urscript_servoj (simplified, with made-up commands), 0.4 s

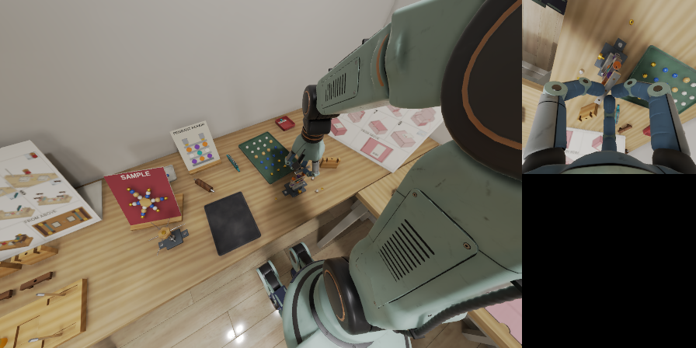R joints 21 -6 127 4 48 -24, 292 -114 126, -1 -1 -100, 100 1 -1, 10, tips 0 -15 133, 10 6 132, -10 6 132. Torso joints 166. Base. Head -28 55. Camera 44 176 605, 51 -27 -82, -47 -88 0
servoj([0.3638, -0.0975, 2.2240, 0.0763, 0.8417, -0.4232])
rq_move(237)
set_thumb([0.000, -0.015, 0.133])
set_index([0.010, 0.006, 0.132])
set_middle([-0.010, 0.006, 0.132])
set_torso([0.166])
set_base([0.000, 0.000, 0.0000])
set_head([-0.4876, 0.9613])

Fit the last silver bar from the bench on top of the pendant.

servoj([0.3451, -0.0761, 2.2310, 0.0826, 0.8104, -0.4111])
rq_move(242)
set_thumb([0.000, -0.013, 0.131])
set_index([0.009, 0.006, 0.131])
set_middle([-0.009, 0.005, 0.131])
